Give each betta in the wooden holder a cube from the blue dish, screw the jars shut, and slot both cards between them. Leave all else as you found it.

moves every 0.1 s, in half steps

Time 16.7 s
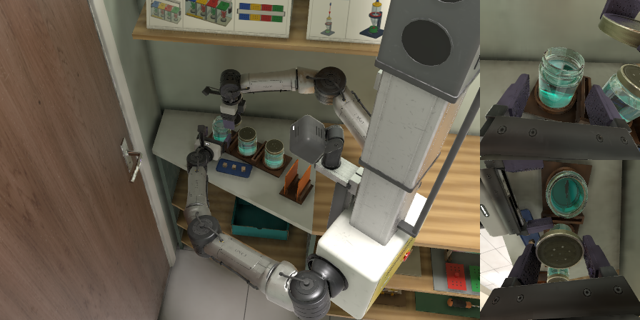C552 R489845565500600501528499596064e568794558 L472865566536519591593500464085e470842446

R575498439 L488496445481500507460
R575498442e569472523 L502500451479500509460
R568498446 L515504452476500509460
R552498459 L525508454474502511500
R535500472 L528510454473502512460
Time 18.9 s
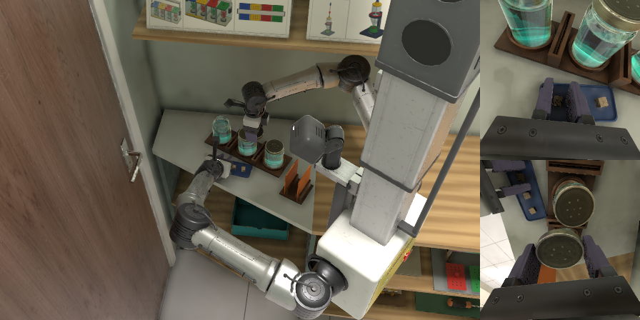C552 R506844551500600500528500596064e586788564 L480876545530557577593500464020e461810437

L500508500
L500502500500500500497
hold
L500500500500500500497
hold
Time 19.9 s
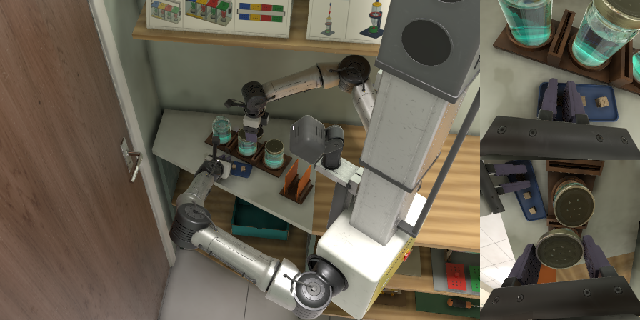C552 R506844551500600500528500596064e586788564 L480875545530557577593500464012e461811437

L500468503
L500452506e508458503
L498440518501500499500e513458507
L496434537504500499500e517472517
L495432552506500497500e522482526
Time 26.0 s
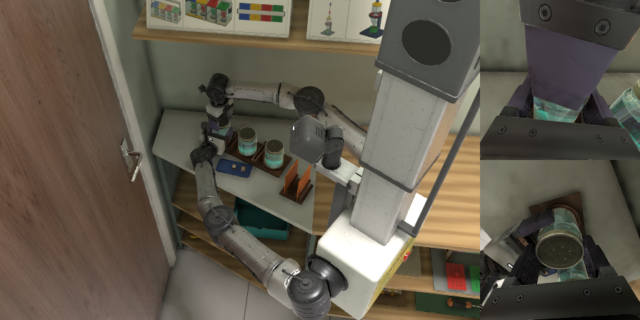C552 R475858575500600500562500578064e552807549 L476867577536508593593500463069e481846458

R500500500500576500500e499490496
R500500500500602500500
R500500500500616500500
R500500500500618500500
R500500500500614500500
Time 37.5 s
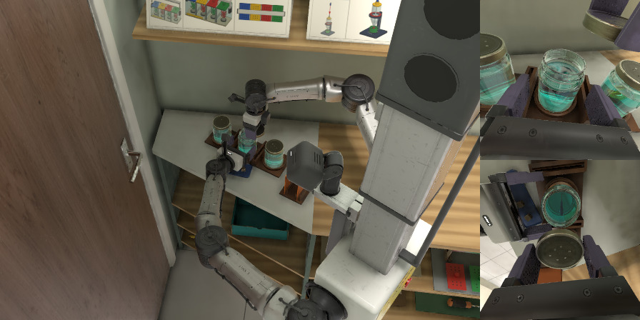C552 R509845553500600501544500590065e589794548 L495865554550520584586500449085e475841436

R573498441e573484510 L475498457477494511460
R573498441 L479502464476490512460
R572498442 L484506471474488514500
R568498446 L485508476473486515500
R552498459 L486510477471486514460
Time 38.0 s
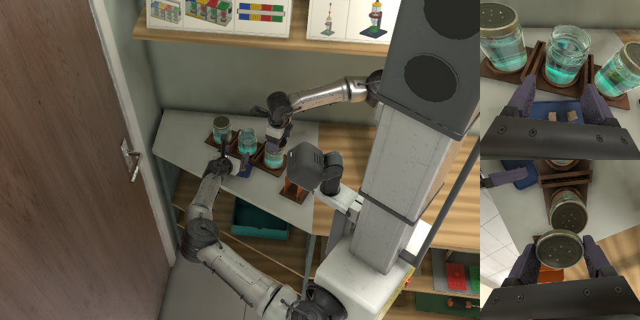C552 R528844538500600500544500590065e607791550 L491867545538545581591499458064e468820431

R533498474 L486508480474486514461
R516500488 L488506484480490511500
L492502489487492507500
hold
hold
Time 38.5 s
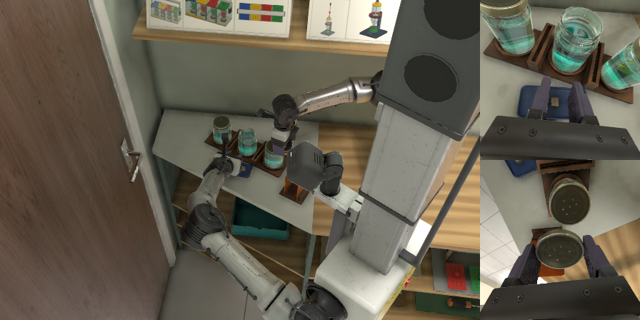C552 R531844536500600500544500590065e611791551 L488868542529557577594500465029e471805433

L500502500499500501500
hold
hold
hold
L500508500500502500497
L500518500500504500500
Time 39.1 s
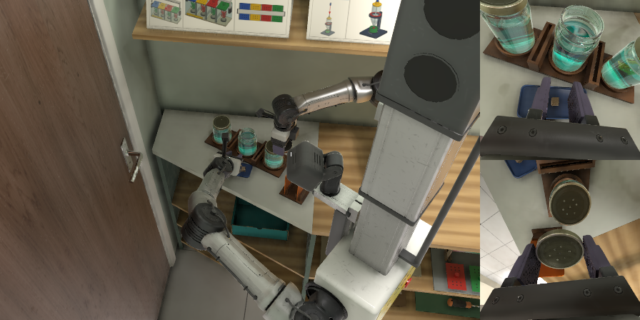C552 R531844536500600500544500590065e611791551 L488868542529558577594500465029e472805433

L500528503
L500530503500502500497
L500530500500502500500
L500524500500502500497
L500516500
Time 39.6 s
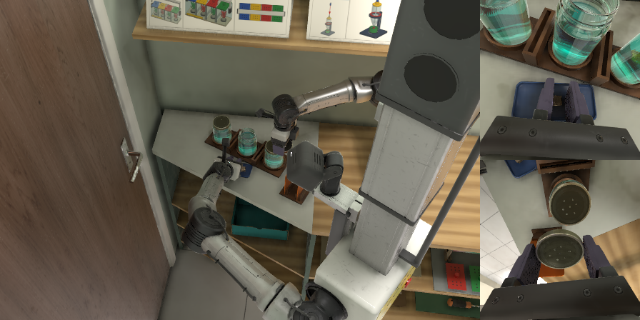C552 R531844536500600500544500590065e611791551 L488876542530558576593500463020e471812434

L500506500500500500497
hold
L500500500500500500497
L500500500
L500500500500500500497
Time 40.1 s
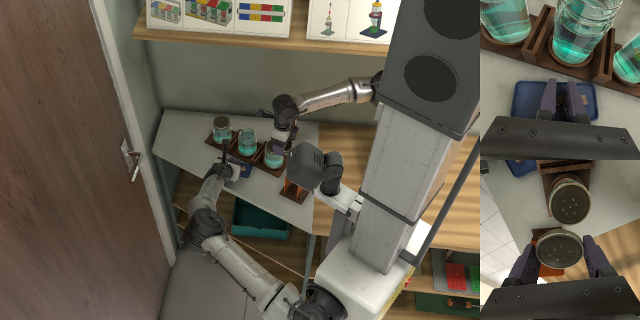C552 R531844536500600500544500590065e611791551 L488876542531558576593500462014e471813434

hold
hold
L500490500
L500476500
L501458501501500499500e504464499
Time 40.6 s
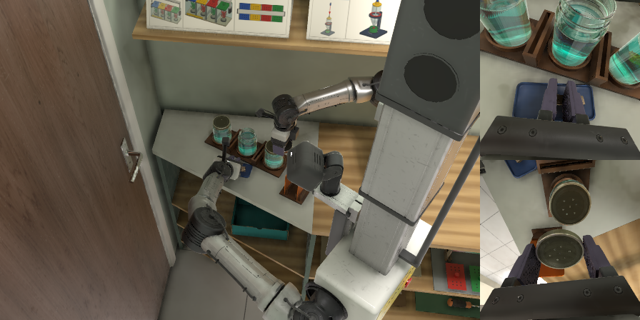C552 R531844536500600500544500590065e611791551 L488873542531557576593500463013e471811434

L504440507501504499500
L511426517504510499500
L518416527507514496500
L525418534507516496500
L527426540507518496500
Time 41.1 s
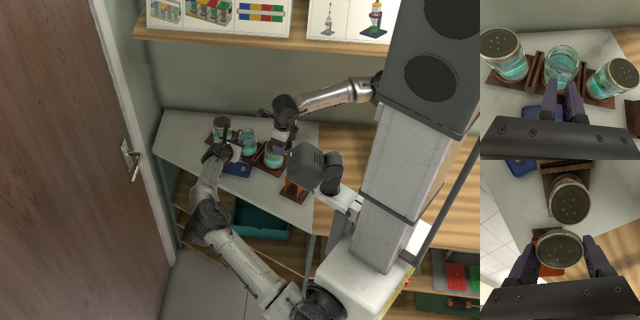C552 R531844536500600500544500590065e611791551 L493853548540553575588500453013e474803436

L529454544507514496500
L529480544506508497500
L530502546
L526510544
L519512534
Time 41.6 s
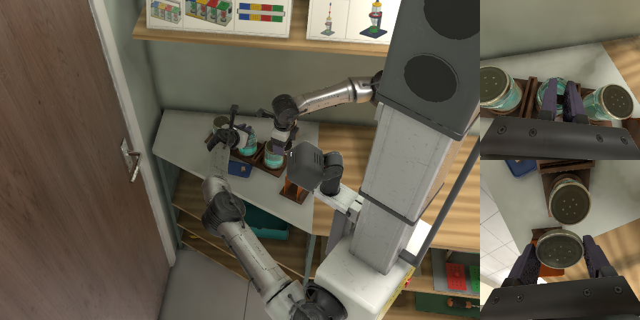C552 R531844536500600500544500590065e611791551 L500850560545550574585500448013e484809446

L512506521
L507504510
hold
hold
hold
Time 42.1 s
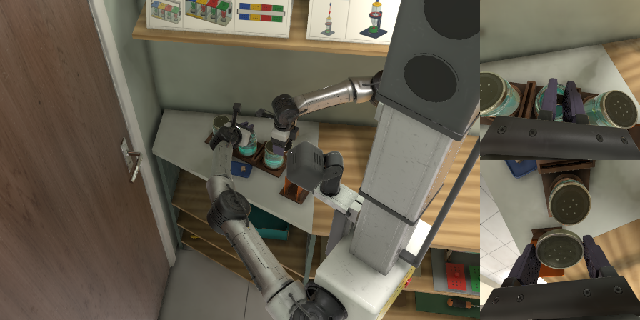C552 R531844536500600500544500590065e611791551 L501851562545550574585500448013e488811448

L499500501500500500540
L499500501500500500540
L500500500500500500540
L500500500500500500540
L500500500500500500540
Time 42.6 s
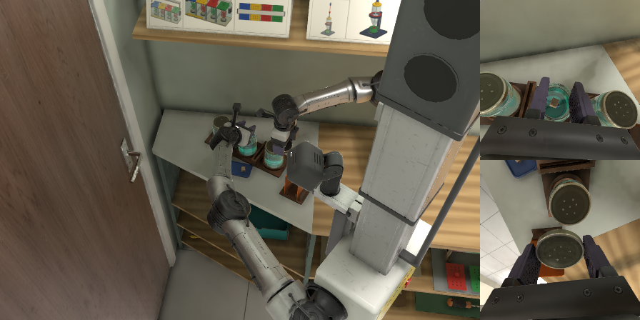C552 R531844536500600500544500590065e611791551 L501851562545550574585500448037e488811448

L500500500500500500540
L500500500500500500540
L499500499500500500534
hold
hold
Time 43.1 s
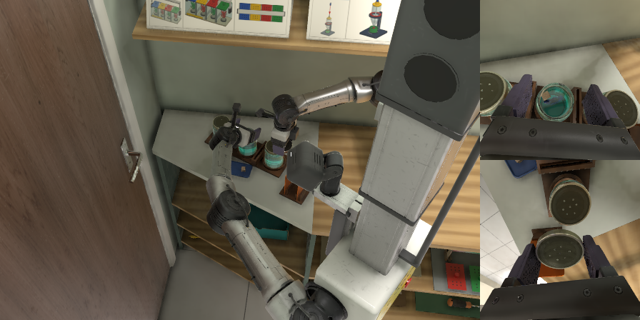C552 R531844536500600500544500590065e611791551 L501851562545550574585500448082e488811448

hold
hold
hold
hold
hold
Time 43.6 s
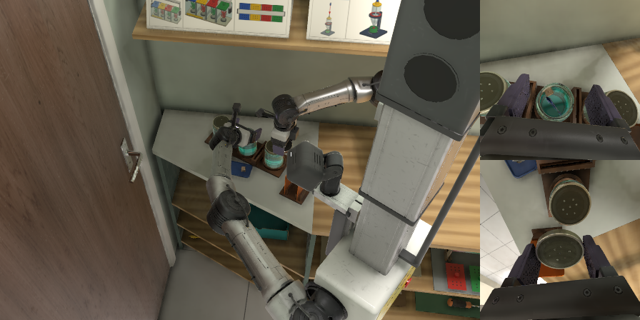C552 R531844536500600500544500590065e611791551 L501851562545550574585500448085e488811448

L501504501507500496500
L500510500514500492500
L499516499522500485500
R499500501 L497520497527500482500
R484502512 L497530497530500482500
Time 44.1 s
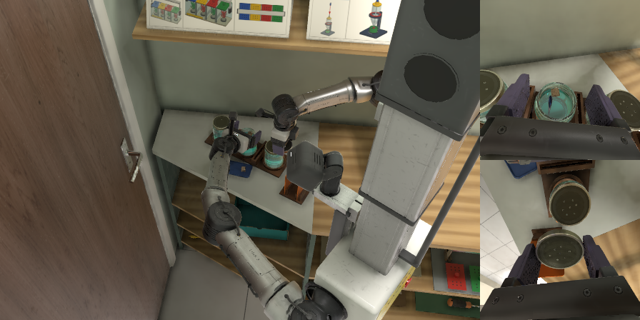C552 R531844536500600500544500590065e611792551 L501854562549531581585500448085e482822445

R465504528 L499538499530500482500
R442506547e449498496 L497548500526500484500
R427508559e434502494 L497552500522500485500
R419508566e422506491 L500540500514500492500
R418510568 L500526500507500496460
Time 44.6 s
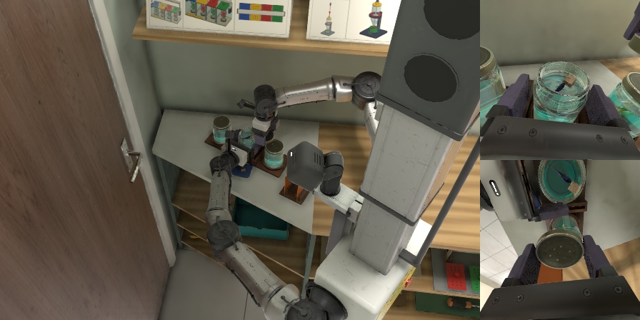C552 R513846550501600499544500590065e596792549 L501865562552510585585501448085e484844443

R420510563 L500512500503500497460
R428512558 L500506500501500499460
R450522540 L503502500500500500500
R474534522 L503500500500500500460
R491538508501504501500 L503500500500500500460
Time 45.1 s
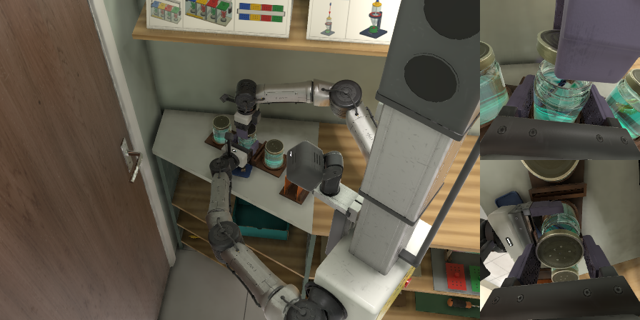C552 R500852560500600500544500590065e580798546 L500867562552508585586500448070e485846443

R497534503501508501500 L500500500500500500490
R500526500500516500500 L500500500500500500490
R500518500500524500500 L500500500500500500490
R500510500500530500500
R500506500500532500500
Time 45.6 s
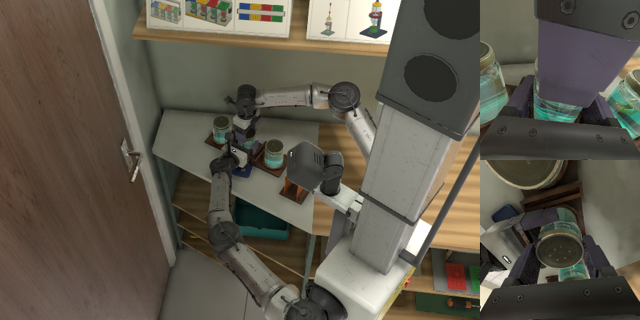C552 R500857560500600500559500581065e579800546 L500867562552509585586500448070e485846443

R500504500500528500500
R500504500500520500500
R500502500500512500500
hold
hold
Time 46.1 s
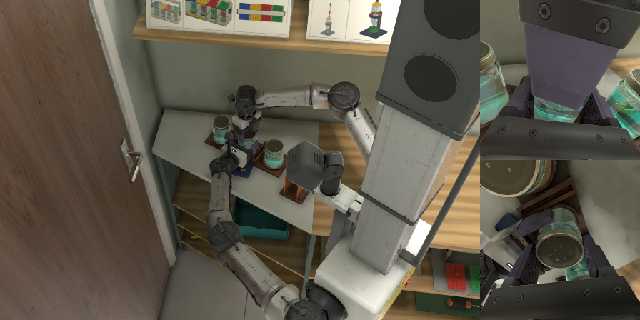C552 R500858560500600500571500570065e579800546 L500867562552509585585500448070e485846443

R499500499499520501500e500490497
R499500499499544501500
R499502499501576501500
R499502499501602501500
R500502500499614501500
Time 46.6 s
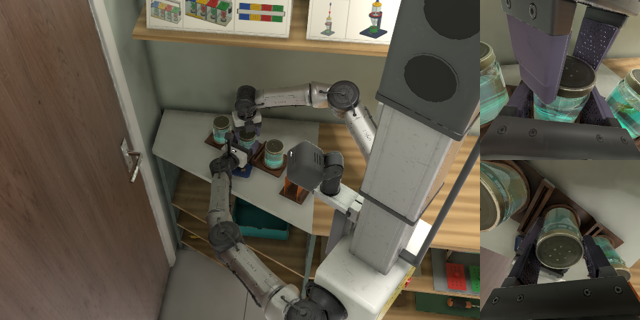C552 R500858560500600500599500515065e579798546 L500867562552508585585501448070e485846443

R500502500499618501500
R500502500500614500500
R500502500500608500500e496482493
R500502500500586500500
R500500500501566501500
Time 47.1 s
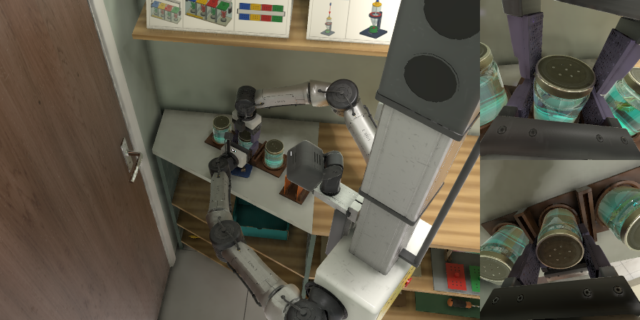C552 R500858560500600500575500434065e578795544 L501867562554508583584500445070e486845444

R499500501501540501500
R500500503501520501500
L499500504
hold
hold
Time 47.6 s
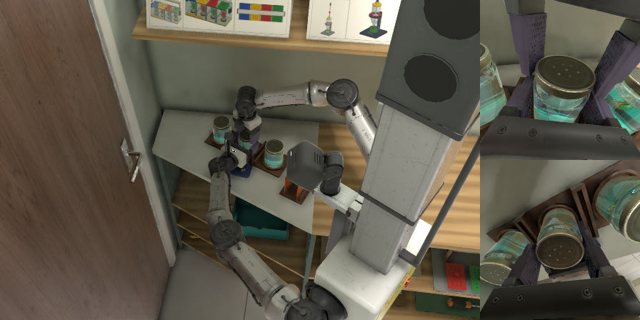C552 R500858560500600500569500427065e578794544 L501867561555509583583500445070e487845444

hold
R497500503500510500513 L499500504500490500515
hold
hold
R500500503501510501500
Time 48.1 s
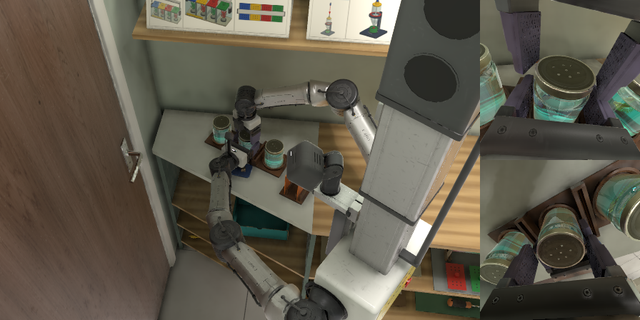C552 R499858560500600499567499426078e578794544 L501867562553509584584500446078e486845444

hold
hold
hold
R500494500 L499498501
R500484500 L499492499
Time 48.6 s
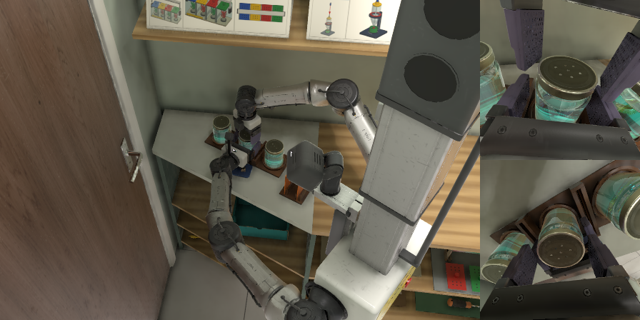C552 R500858560500600500565500424078e578794544 L500866562552509585586500448085e485846443

R499464501 L500474497
R500444500 L497454497
R500426497 L497434494e468450489
R504422496500502500500 L502426490500502500500e466446488
R520436486500506500500 L517436481500506500500
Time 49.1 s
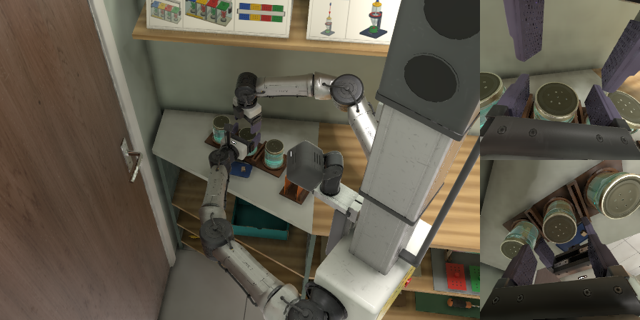C552 R500843560500600500565500424078e580787542 L501853561552509585585500448085e479837441

R540456475500510500500 L536456471500508500500
R560478464499514499500 L559476460500512500500
R574492456499518499500 L573492455500516500500
R576500452500518500500 L574500453500516500500
R570500455500516500500e572480503 L570500455500514500500
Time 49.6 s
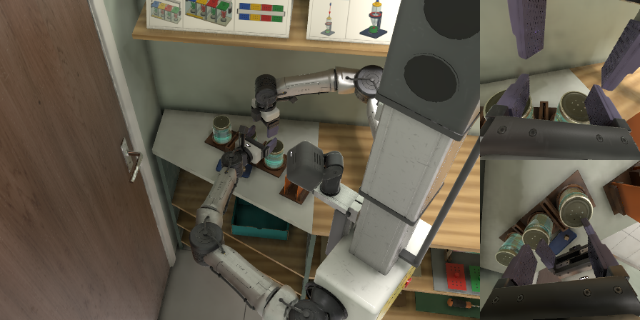C552 R517836549499600501553501415078e597780545 L518847549562509578579500438085e472833435

R556500466499514499500 L556500466500512500500
R536500477499510499500 L534500478500508500500
R517500489 L516498490
L504500499500502500500
L500500500
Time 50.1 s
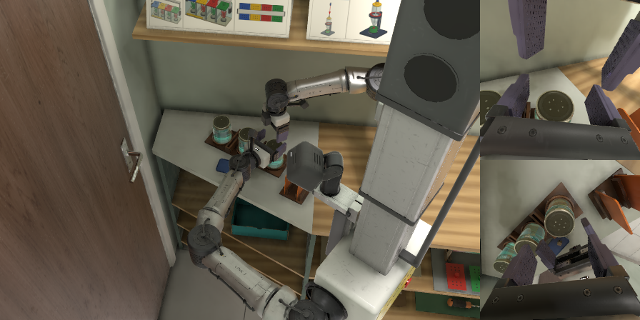C552 R524836545500600500548500412078e605778545 L524847545565509575575500434085e470833433

hold
R500502500 L500502500
R500510500 L504508504
R500520500 L507520507
R500536500 L507536507
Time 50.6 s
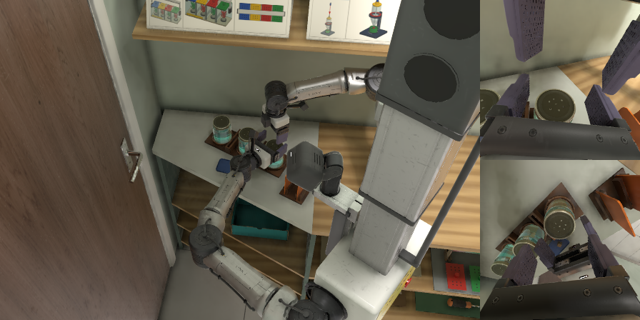C552 R524839545500600500548500412078e605779545 L525850546566509575575500434085e471835434

R500552500 L504550507
R500564500 L503560503e514538503
R500566500 L500560500
R500556500 L500550500
R500542500 L500538500499500499460
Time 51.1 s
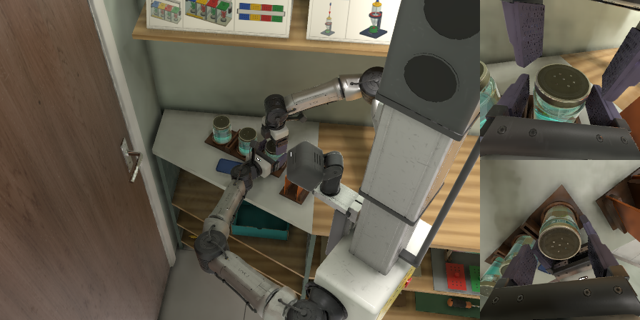C552 R524855545500600500548500412078e603785548 L526864547566509575575500434085e475845435

R500528500 L500522500500500500460
R500520500500500500460 L499512501500500500460
R500510500500500500460
R500504500500500500460 L500502500500500500460
L501500499500500500490
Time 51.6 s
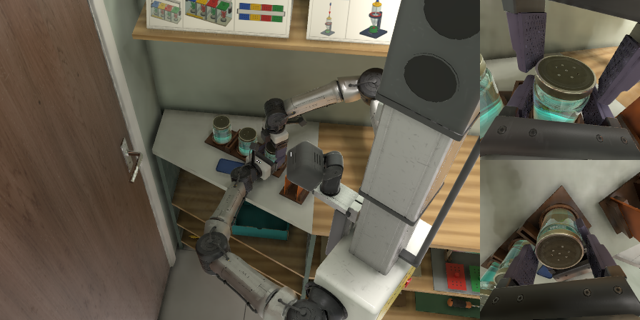C552 R524859545500600500548500412069e602787548 L525867547566509575575500434069e476847435

R500500500500500500460 L501500499500500500490
R500500500500500500460 L500500500500500500490
R500500500500500500490
R500500500500500500490
R500500500500500500490
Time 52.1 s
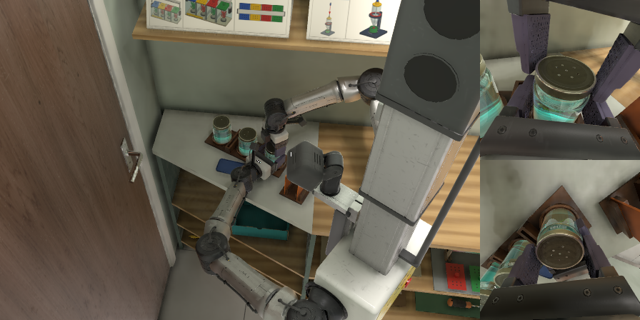C552 R524859545500600500548500412065e602787548 L525867547566509575575500434069e476847435

hold
hold
hold
hold
hold
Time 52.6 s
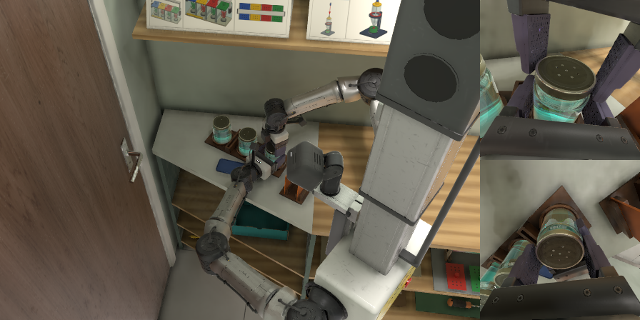C552 R524859545500600500548500412065e602787548 L525867547566509575575500434069e476847435

R500500500500482500500
R500500500500460500500e508522509
R501500499500428500500
R501498499500402500500
R501498499500386500500
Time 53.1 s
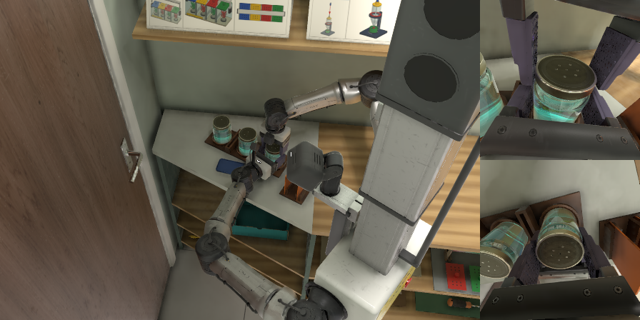C552 R524858545500600500588500452065e603792550 L526867547565508575576500435069e476847434

R500498500500382500500
R500498500500382500500e504512504
R500498500500382500500
R500498500500386500500
R500500500500396500500
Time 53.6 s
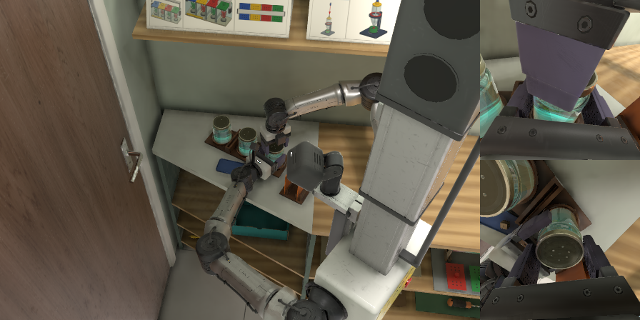C552 R524858545500600500589500546065e604796551 L526867547566509575575500434069e476847435

R499500499500418500500e501504501
R497500500500440500500
R499500501500468500500
R500500500499490501500
hold
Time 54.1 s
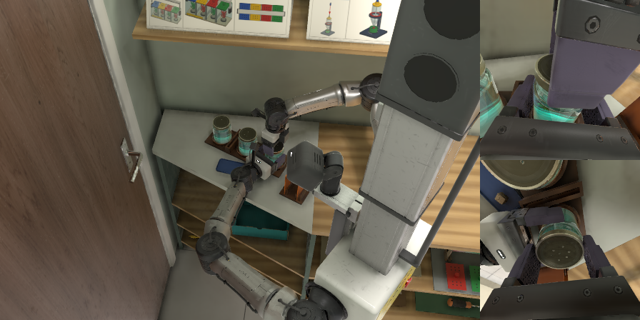C552 R524858545500600500559500581065e604797552 L526867547566509575575500434069e476847435

R500500500500500500500
hold
R500496500
R500492500 L500500500500500500516
R500482500
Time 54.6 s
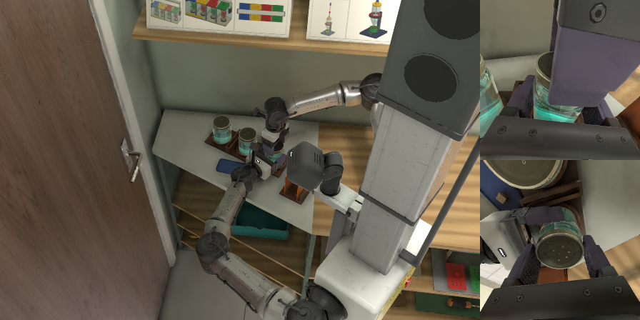C552 R524857545500600500559500581065e605797552 L526867547566509575575500434069e476847435

R500472500 L499500499
R501460499 L496500496499500501500
R507454493 L492498491
R522458482 L482496481496500504500
R539470468 L472496468491500508500
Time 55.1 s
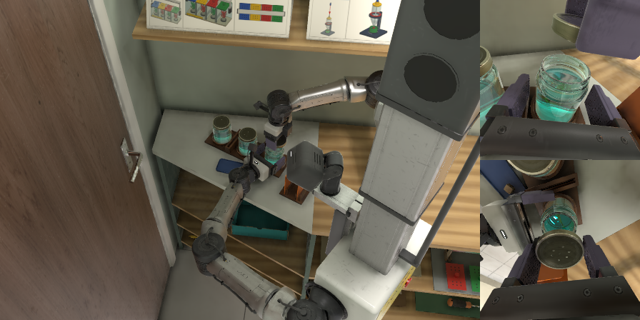C552 R526847544500600500559500581065e608793551 L523866545565511575575500434085e473845433

R556482454e550488497 L464494460490500510500
R568492443 L458494457487498510500
R573496441 L457494464484494512500
R573498441 L458496477481488512460
R570498443 L458502493480478511460
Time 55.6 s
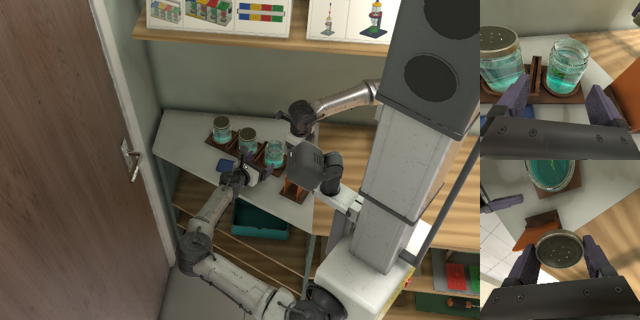C552 R546844528499600500559500581065e623793550 L512865535558529576580499440085e464830425

R566498448e551504493 L457506508479470512460
R550498460 L459508515476466512500
R533498474 L460508516474466514460
R516500488 L457506516477466514460
R504500496 L459504515479468512500
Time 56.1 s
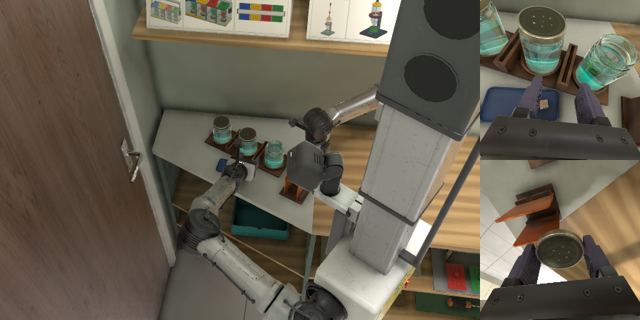C552 R556844521500600500559500581065e632794549 L500867539529550581594498467047e468807430

L470506509483476508500
L483504505490484507500
L490502501494492506500
R500500500 L497500500
hold
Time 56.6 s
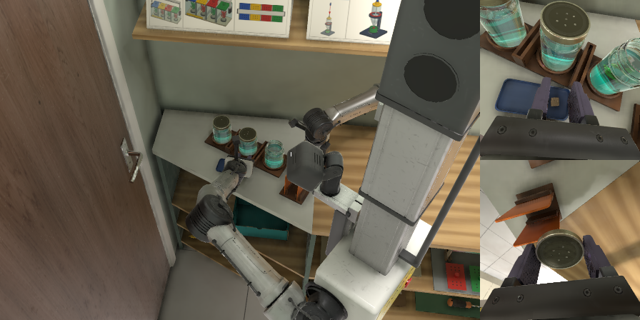C552 R556844521500600500559500581065e632794549 L497868540519557580597500477029e476797435

hold
hold
L500510500500498500497
L499520501500496500500
L499528501500496500500
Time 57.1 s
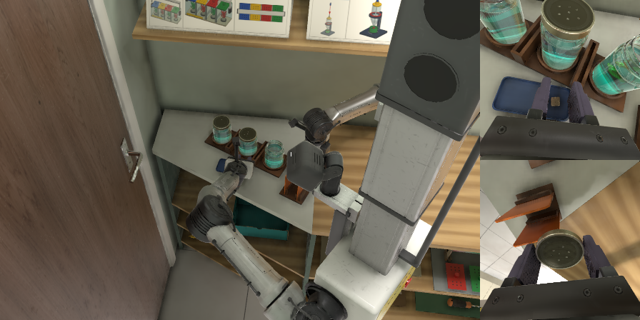C552 R556844521500600500559500581065e632794549 L497870540517557580598500479029e476798436

L499528501
L499528501500498500496
L499524501
L500516500500500500497
hold
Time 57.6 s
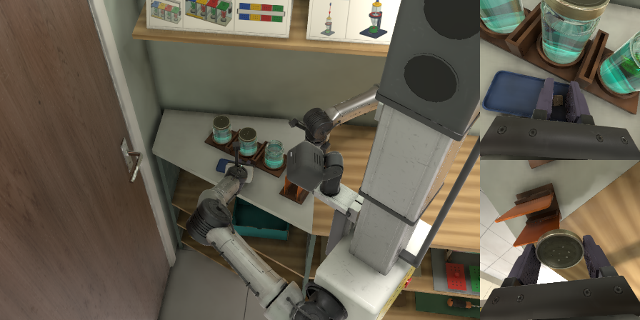C552 R556844521500600500559500581065e632794549 L496876540517557580598500479021e475804437

L500502500500500500497
hold
L500500500500500500497
hold
L500500500500500500497
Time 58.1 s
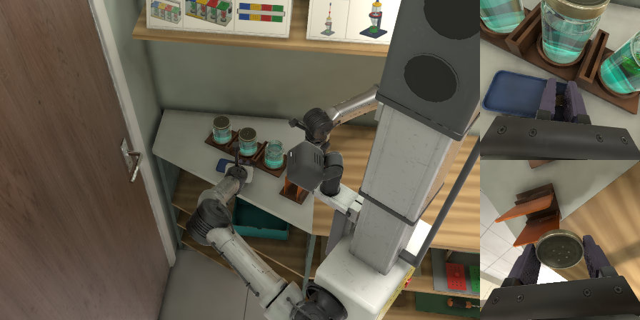C552 R556844521500600500559500581065e632794549 L496877540517557580598500479014e475804437

hold
L500498500
L500490500
L501476499
L503458500500504500500
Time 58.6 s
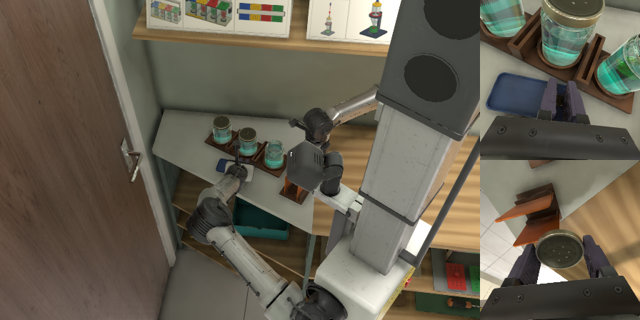C552 R556844521500600500559500581065e632794549 L497873540517557580598500479014e475802436

L508446503501508499500
L520438506503518497500
L534438506504530499500
L542438509506538497500
L548440509507542496500e500500500
